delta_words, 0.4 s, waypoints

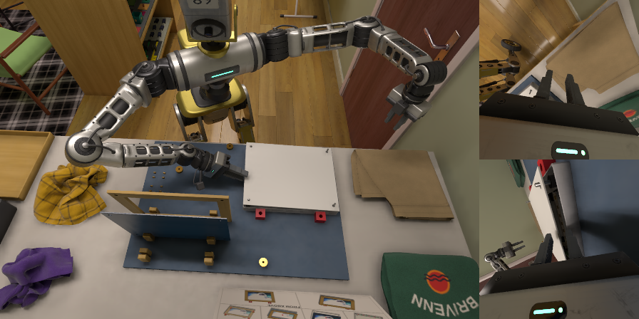R 7 860 456, 88 45 -14, -44 90 6, 26. L 506 732 585, 0 100 0, 55 0 -83, 26. Base. Camera 1726, 0 86 52, 100 0 0

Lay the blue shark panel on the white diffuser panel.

R left 30 up 49 away 8 tipnear 9 ccw 4 tipright 1 L right 0 B500500500
